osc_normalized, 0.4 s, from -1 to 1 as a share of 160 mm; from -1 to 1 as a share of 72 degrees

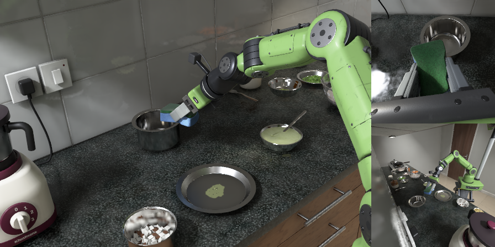R 412 -489 1016, 66 -35 -67, -46 -89 1, 47. Camera 252 458 1508, 14 -86 -48, -99 -12 -7

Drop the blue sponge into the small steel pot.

[0.394, -0.420, -0.073, -0.025, -0.050, -0.148, 0.04]
